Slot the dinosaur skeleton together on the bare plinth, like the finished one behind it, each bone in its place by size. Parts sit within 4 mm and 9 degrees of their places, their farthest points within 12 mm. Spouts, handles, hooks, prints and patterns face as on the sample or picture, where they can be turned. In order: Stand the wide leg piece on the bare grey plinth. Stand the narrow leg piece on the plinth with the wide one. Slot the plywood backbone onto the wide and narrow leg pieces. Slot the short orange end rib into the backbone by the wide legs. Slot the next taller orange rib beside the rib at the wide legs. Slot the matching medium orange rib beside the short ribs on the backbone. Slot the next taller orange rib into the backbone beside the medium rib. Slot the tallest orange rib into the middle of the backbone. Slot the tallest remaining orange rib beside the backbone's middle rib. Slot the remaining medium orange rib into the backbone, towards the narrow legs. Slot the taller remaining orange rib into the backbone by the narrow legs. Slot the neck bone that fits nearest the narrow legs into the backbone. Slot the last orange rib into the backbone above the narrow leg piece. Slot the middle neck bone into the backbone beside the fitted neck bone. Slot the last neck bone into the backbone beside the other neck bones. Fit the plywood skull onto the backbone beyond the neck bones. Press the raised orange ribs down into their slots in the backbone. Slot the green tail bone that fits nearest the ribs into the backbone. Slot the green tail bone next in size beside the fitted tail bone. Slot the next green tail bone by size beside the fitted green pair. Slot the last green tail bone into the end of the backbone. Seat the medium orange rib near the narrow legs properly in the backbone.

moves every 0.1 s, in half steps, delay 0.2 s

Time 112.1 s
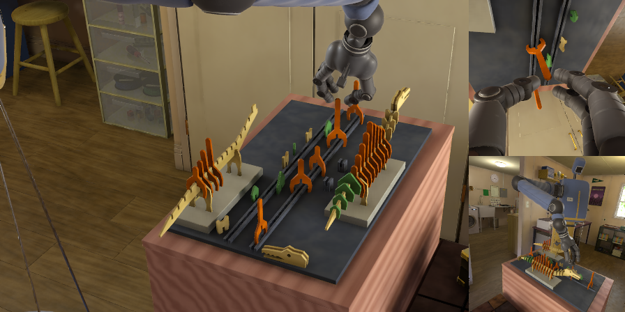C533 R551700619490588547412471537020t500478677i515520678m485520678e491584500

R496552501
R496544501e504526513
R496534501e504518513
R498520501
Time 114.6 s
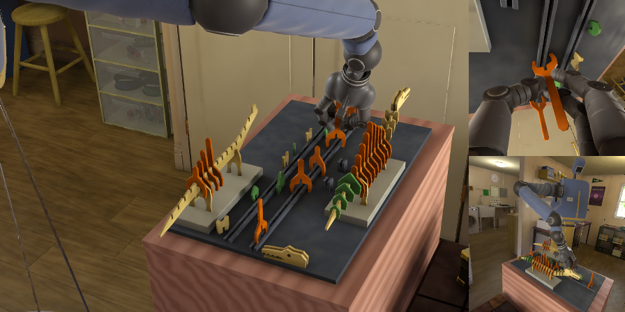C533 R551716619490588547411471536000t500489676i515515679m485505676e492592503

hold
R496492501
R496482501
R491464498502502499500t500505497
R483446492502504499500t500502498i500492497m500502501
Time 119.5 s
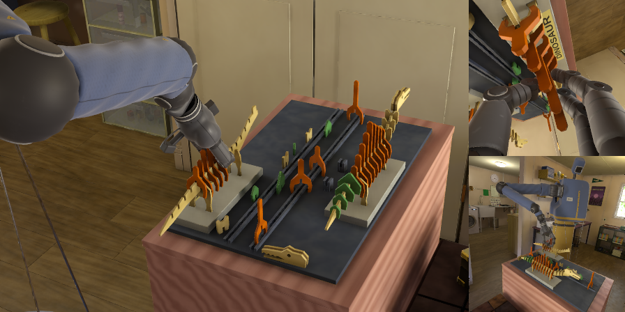C533 R482704573526585546442475578000t500489676i515515679m485505676e436591433

hold
Rt500505498i500491497
Rt500502499i500497499
Rt500499500i500501500m500501500
Rt500498500i500502500m500502500
Rt500497500i500503500m500504500
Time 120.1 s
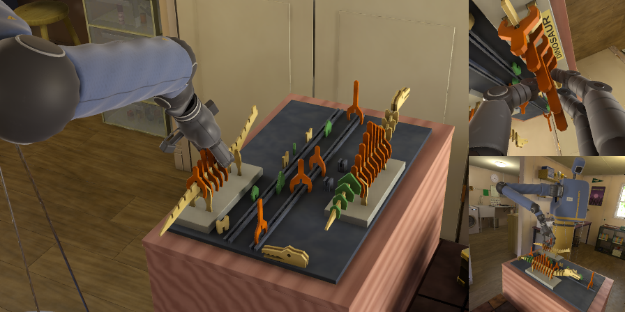C533 R482704573526585546443475578000t500488676i515515679m485505676e435591433

Rt500496500i500504500m500505501
hold
Rt500497500i500500499m500506501
Ri500498499m500506501
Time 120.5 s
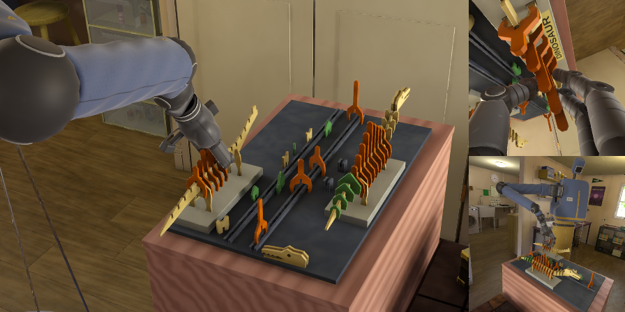C533 R482704573526585546443475578007t500484676i515519679m485509676e435591433

Rt500498500m500506501
Rm500504501
hold
hold
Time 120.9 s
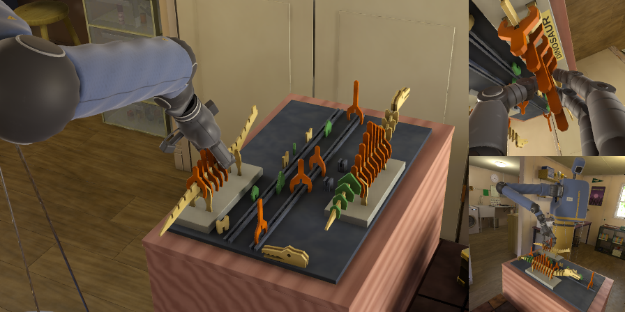C533 R482704573526585546443475578012t500482676i515518678m485515677e435591433

R496490501
R496480501t500497501i500503500m500504501
R499466502
R499452502t500497500m500503500
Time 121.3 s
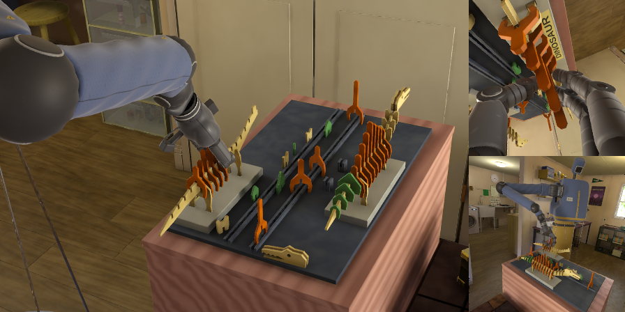C533 R481703573526585546443475578014t500481676i515518678m485517678e435591433

R499448502i500501500
R500452506
R513464517498502501500
R527480528
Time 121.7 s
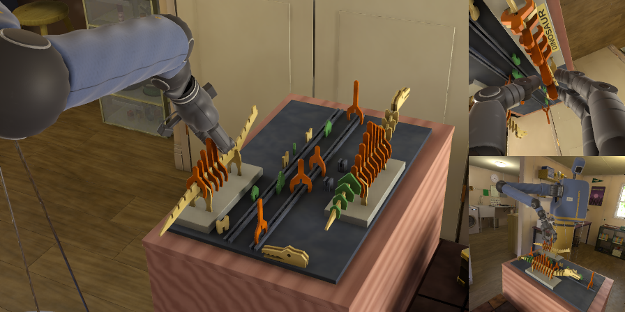C533 R482693573526585546443475578020t500478676i515521678m485520678e433588432

R545492543501502502500e552492537
R561496555501504502500
R576496570499504502500
R587496579499506502500
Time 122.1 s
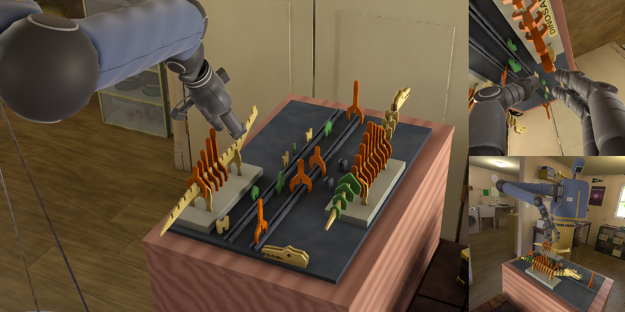C533 R492691582525585546445474579020t500478676i515521678m485520678e446586441

R592496584499506502500e590496585
R590496585501506502500e582492583
R590496583500506500500e573498583
R590496583500506500500e569502589
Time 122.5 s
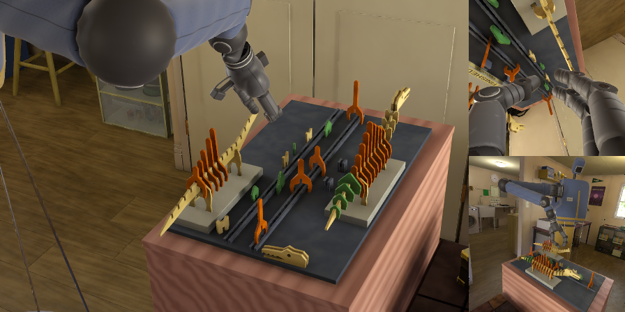C533 R515691602525586544449473582020t500478676i515521678m485520678e466585460

R589498581499506502500e565504590
R592496582499506502500e561504591
R592496584501508502500e556500594
R590498583501508502500e550506598
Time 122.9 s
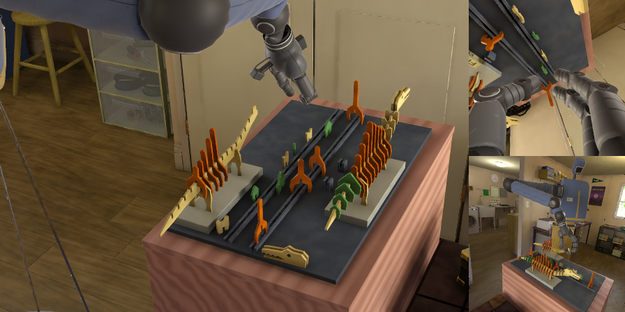C533 R533691618524587543453472584020t500478676i515521678m485520678e481585481

R592496582500506500500e546506597
R589498579500506500500e540508599
R578500570500506500500e533510588
R567498560500504500500e527506580
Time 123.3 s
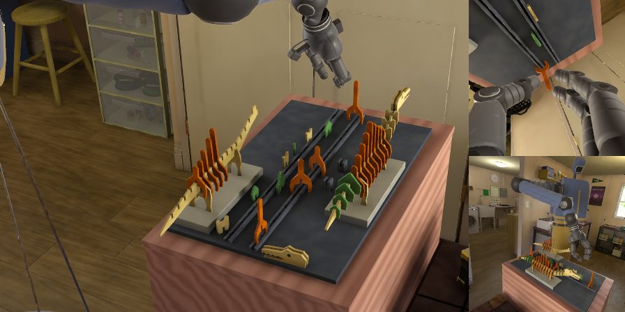C533 R553691636524588541457471586020t500478676i515521678m485520678e492586503

R547516543500504500500
R533516530
R514524513
R503518503
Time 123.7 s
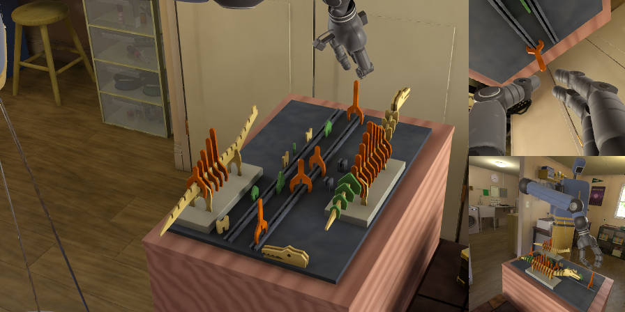C533 R565694647524588541460471587020t500478676i515521678m485520678e496588517

R498510501
R496502501
hold
hold
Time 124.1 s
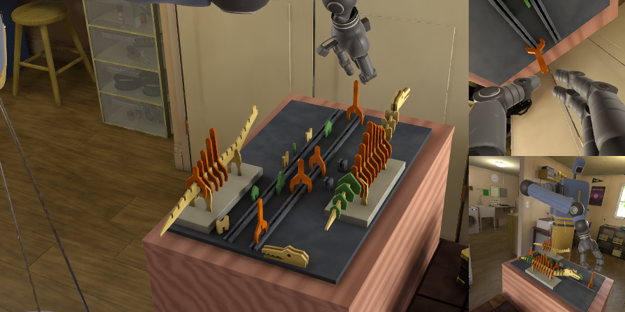C533 R566697647525588541460471587020t500478676i515521678m485520678e496589518

R498504501
R498510501
R498522501
R498534501
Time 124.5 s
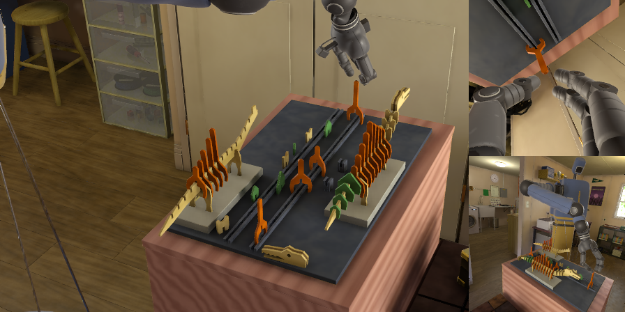C533 R566698647525588541460471587020t500478676i515521678m485520678e496590518

R498548499e501526512
R496554501
R497548503
R496540501
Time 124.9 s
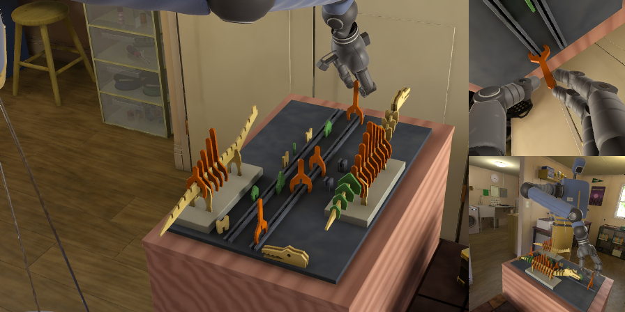C533 R566708647525588541460471587020t500478676i515521678m485520678e496595520

R498526499
R498514499
R498504501
hold
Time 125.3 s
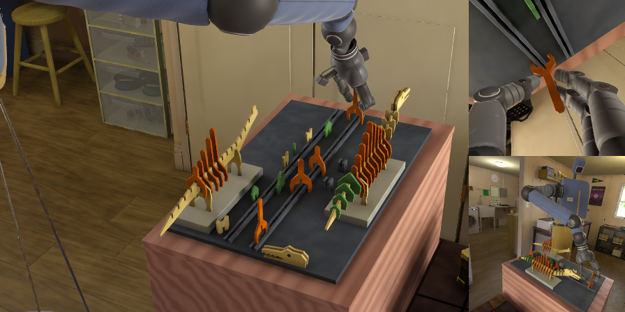C533 R566715647525588541460471587020t500478676i515521678m485520678e496600521

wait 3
R496498501t500504500i500495500m500496500
hold
Rt500504500i500495500m500496500
Rt500504500i500494500m500495500
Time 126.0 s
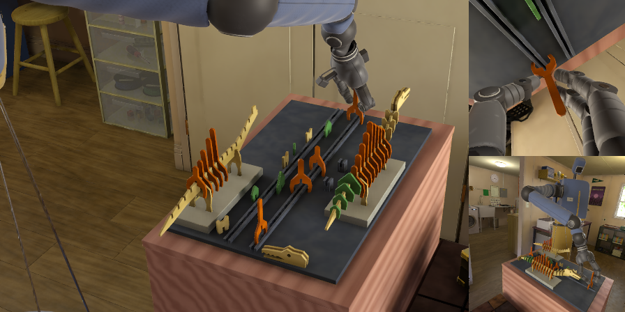C533 R566716647525588541460471587016t500480676i515518678m485518678e496600521

Rt500504500i500494500
Rt500504500i500494500m500495500
Rt500499500i500499499m500495500
Rt500499500m500495500
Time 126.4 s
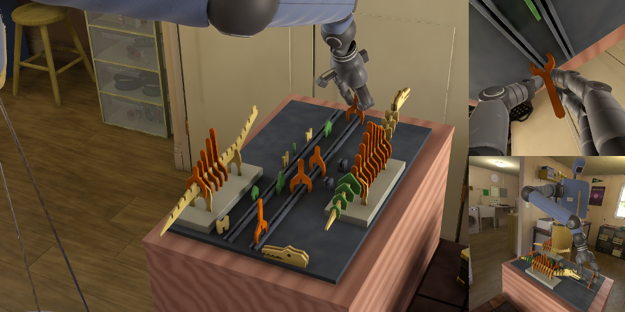C533 R566716647525588541460471587007t500484677i515513679m485513678e496600521

Rt500501500i500497499m500498500
Rt500505499i500495499m500499499
Rt500508497i500493498m500498498
Rt500509496i500491496m500496497
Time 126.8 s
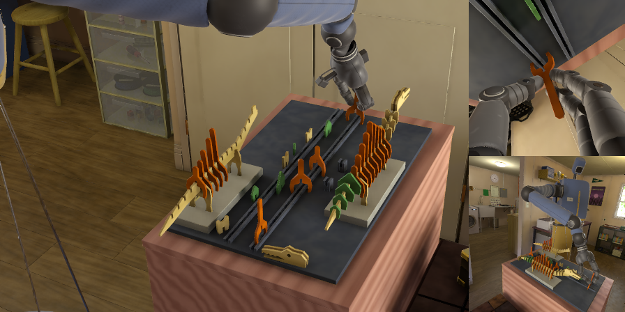C533 R566716647525588541460471587004t500484677i515513679m485509678e496600521

Rt500505498i500493497m500499499
Ri500496499
Rm500499500
hold
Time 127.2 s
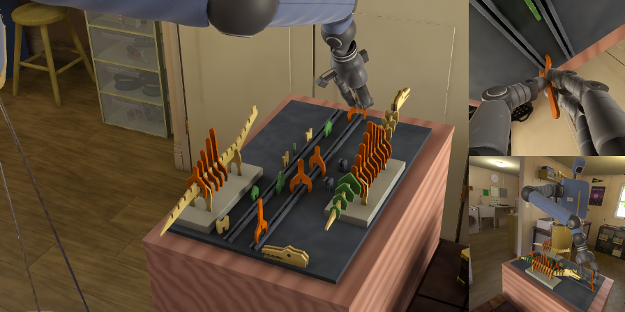C533 R566716647525588541460471587000t500489675i515508677m485507676e496600521

hold
R499488502t500503499i500497499
R496478501
R488460495
R480442487e497470476
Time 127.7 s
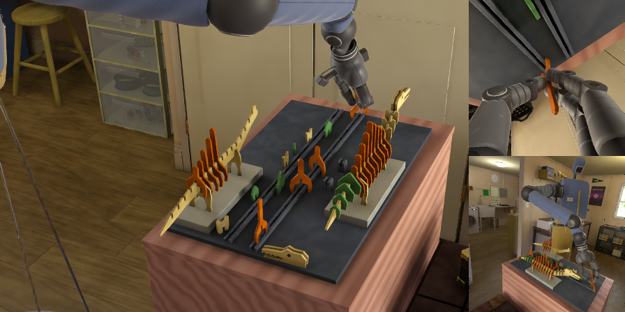C533 R566714647525588541460471587000t500490675i515507677m485507676e496599520

R463420473500498500500i500497499m500498500e491456453
R442412458500496500500t500503499e483456432
R423414441500494500500i500497499m500497499e473456412
R409428428500492500500t500504499i500497499e464462400
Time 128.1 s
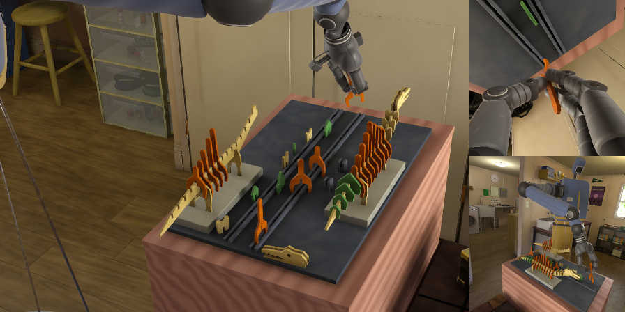C533 R558698640525587542459471586000t500490675i515506677m485507677e494590509

R401448422501492502500t500504498i500496498e456474394
R399464420501492502500t500505498m500496498e450484398
R397484421501492502500i500496499m500496499e447494399
R399492420501492502500
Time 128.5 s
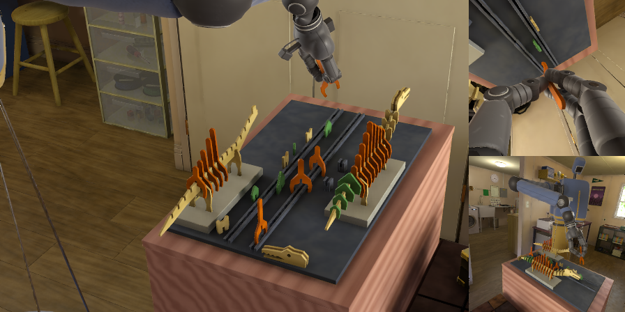C533 R537687623524587543454471584000t500492674i515505676m485506676e484583486

R396498419501492502500m500497499
R396500419501492502500
R396500419500492500500i500496499m500497499
R396500417498492501500
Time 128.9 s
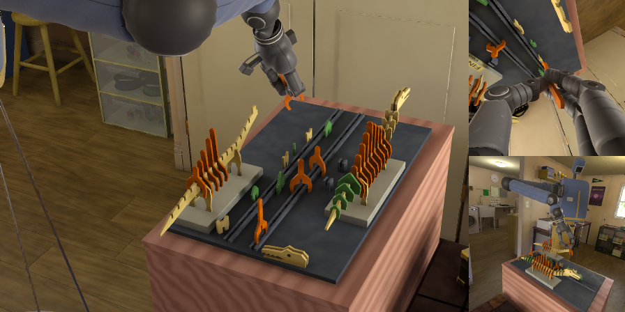C533 R516686605521587545450470581000t500492674i515504677m485505676e470584464

R399500422499492502500
R405502427501492502500e412496417
R416514436e418498432
R432528449501496502500e431508447
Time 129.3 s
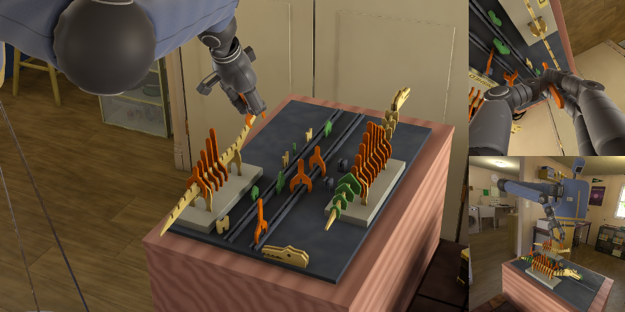C533 R494686587519586546445470578000t500492674i515504677m485505676e452585445

R455540465501496502500e450516464
R471548479498496501500
R485540492
R496522499
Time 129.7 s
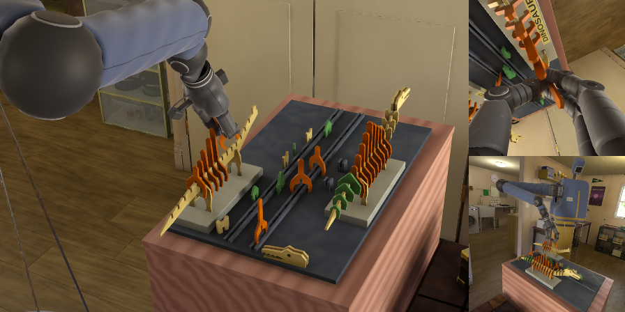C533 R483694578518587547443470577000t500492674i515503677m485505676e442588438

R499508502
R496500501
hold
hold
